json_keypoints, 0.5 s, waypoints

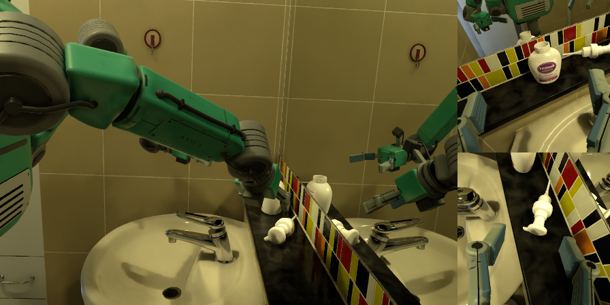R 655 -2 122, 31 70 -64, 90 -43 -2, 66. L 565 346 129, 91 -36 -19, -37 -93 1, 109. Base. Camera 513 -740 384, 7 97 -21, 100 -7 5
{"right": {"points": [617.7, -85.4, 198.9, 616.6, 16.5, 122.5, 694.2, -20.0, 120.8]}, "left": {"points": [455.6, 389.7, 152.0, 541.4, 286.2, 129.9, 588.9, 406.1, 129.0]}, "base": [0.0, 0.0, 0.000]}

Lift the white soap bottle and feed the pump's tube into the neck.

{"right": {"points": [648.6, -26.3, 171.8, 655.6, 68.4, 86.7, 729.0, 24.1, 86.7]}, "left": {"points": [529.5, 360.2, 115.1, 606.1, 248.7, 98.6, 664.7, 363.6, 98.1]}}
